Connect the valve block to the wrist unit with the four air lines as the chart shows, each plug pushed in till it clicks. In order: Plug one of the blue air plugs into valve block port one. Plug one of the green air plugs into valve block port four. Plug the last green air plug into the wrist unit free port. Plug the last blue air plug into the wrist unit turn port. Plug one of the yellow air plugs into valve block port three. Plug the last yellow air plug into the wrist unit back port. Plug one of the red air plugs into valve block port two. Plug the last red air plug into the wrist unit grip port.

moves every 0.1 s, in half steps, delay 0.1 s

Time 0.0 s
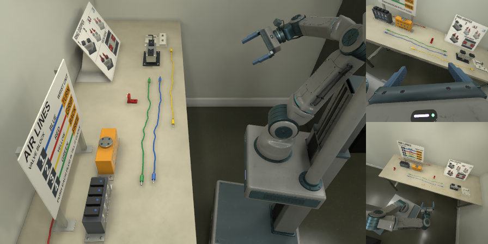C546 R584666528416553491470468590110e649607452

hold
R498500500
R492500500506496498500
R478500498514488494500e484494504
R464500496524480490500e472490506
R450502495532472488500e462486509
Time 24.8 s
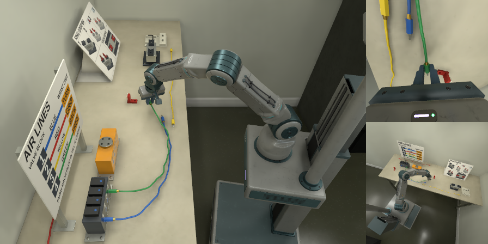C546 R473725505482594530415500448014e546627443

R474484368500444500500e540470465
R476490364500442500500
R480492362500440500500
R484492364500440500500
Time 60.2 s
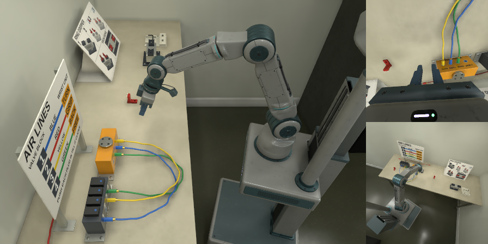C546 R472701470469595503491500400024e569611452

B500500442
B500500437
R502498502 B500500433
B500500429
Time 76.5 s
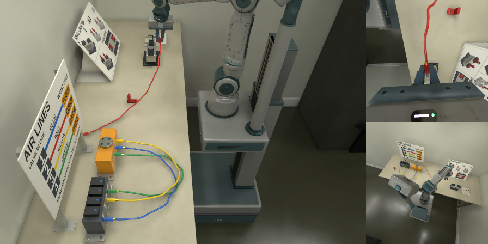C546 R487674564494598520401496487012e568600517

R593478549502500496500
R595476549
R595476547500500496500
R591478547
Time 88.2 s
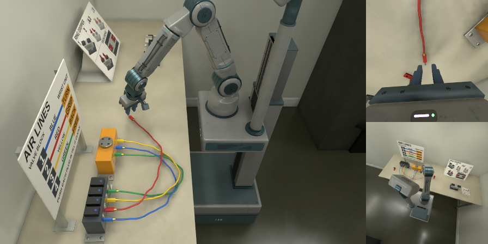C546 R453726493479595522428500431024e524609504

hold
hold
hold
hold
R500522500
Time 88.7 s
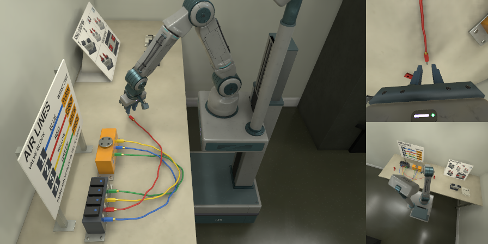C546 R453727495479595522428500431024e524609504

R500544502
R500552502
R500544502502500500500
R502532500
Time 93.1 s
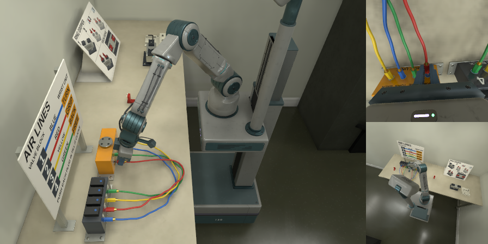C546 R451729423469595499504501400012e510623483

R476500500
R476500500
R476500500
R476500498498500502500
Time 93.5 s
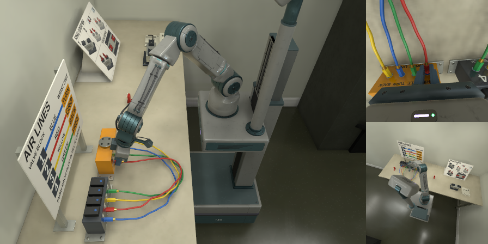C546 R449729423470595500504501400012e508624482

R482500500
hold
hold
R488500500
R494500500
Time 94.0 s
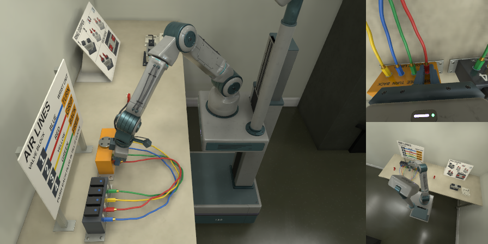C546 R448729423471596499504501400012e508624483

R498500500
R502500502
R502500500
hold
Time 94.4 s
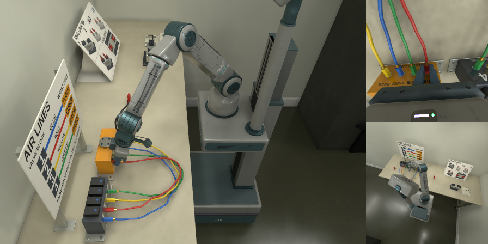C546 R448729423469595498504500400012e508624483

hold
hold
R502500500
R504500500
R504500502
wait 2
R502500500
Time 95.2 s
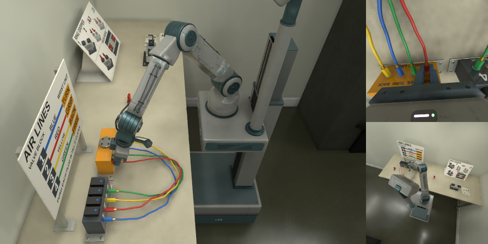C546 R448729423469595499504500400012e509623483

R502500500500500498514
R502500500500500500512
hold
hold
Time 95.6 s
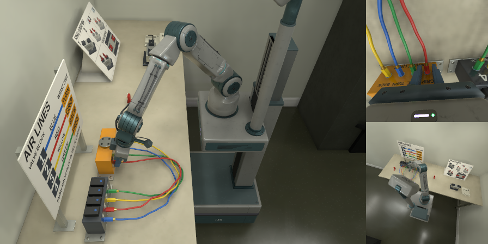C546 R448729423469595499504500400024e509624483

R500496500
R510474502
R524450502500500500540
R546428503500500500540
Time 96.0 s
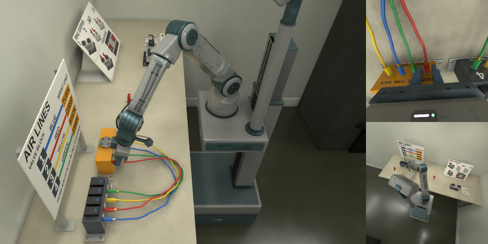C546 R450726423469595499504500400024e510622483

R562418503500500498540
R572416503500500500513
R574422505
R564440503
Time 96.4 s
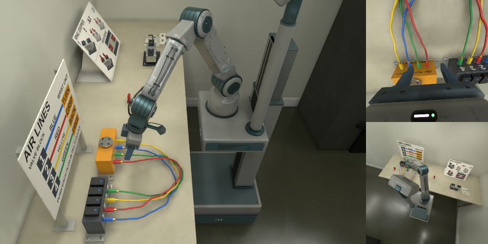C546 R463709423468595498504500400070e522613489

R546458501502500498500
R522480500
hold
R500500500
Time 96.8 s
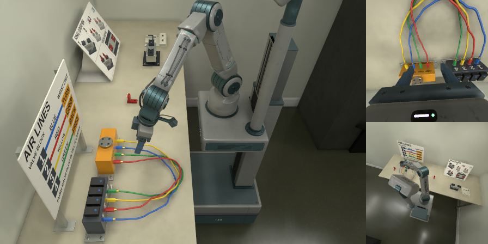C546 R471701424469595499504500400070e530608492

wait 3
R498498502
R496498502
hold
hold
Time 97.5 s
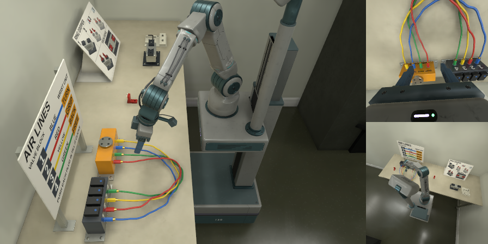C546 R470701424469595499504501400070e530608492

hold
hold
hold
hold
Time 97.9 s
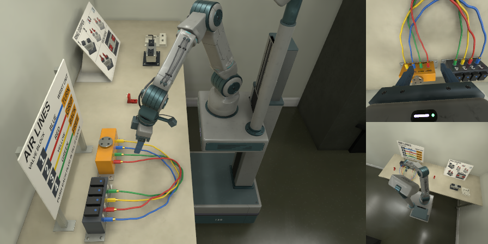C546 R470701424469595499504501400070e530608492

hold
R500500500
hold
hold
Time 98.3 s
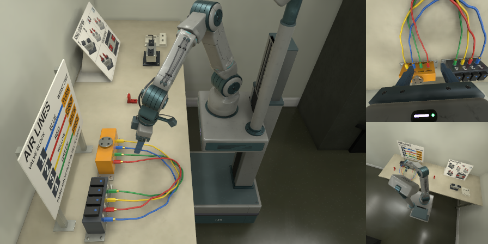C546 R470701424469595499504501400070e530608492

done
